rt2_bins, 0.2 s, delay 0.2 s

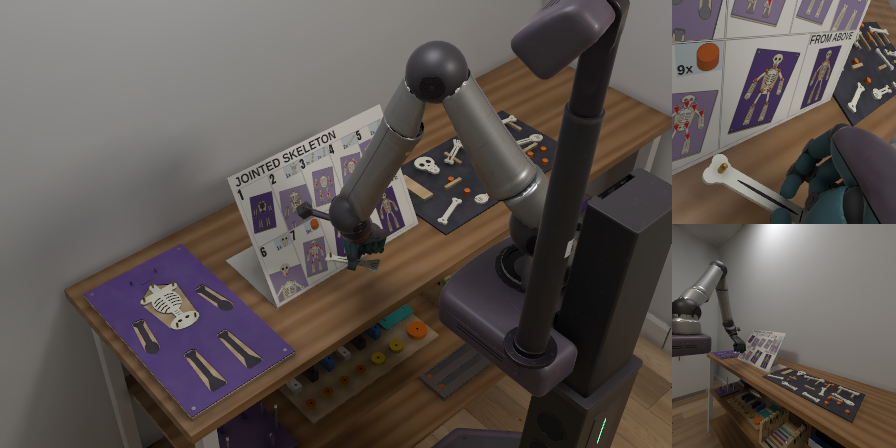R 398 132 91, -6 8 -99, 48 -87 -10, 3, tips 18 33 107, 18 57 108, 6 45 63, -10 43 56, -22 42 51. Base. Camera -564 1021 1364, 57 -49 -66, -65 -76 0

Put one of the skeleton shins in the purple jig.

0 131 167 128 125 126 111 255 128 128 128 128 128 128 128 128 128 128 128 128 128 128 128 128 128 128
